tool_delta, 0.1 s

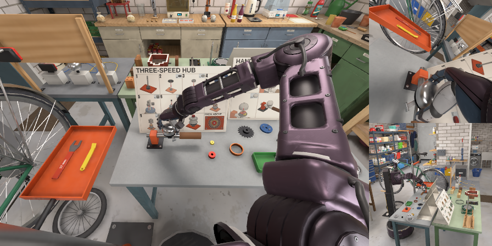R -64 453 385, 1 100 -1, -89 2 46, 66, tips 12 0 105, 20 79 105, 5 79 106, -8 34 55, -18 33 49. Base. Head -27 47. Camera 553, 0 73 68, 100 0 0

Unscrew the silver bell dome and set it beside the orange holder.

R497501499498500546500t500500500i500501500m500500500r500500500l500499501
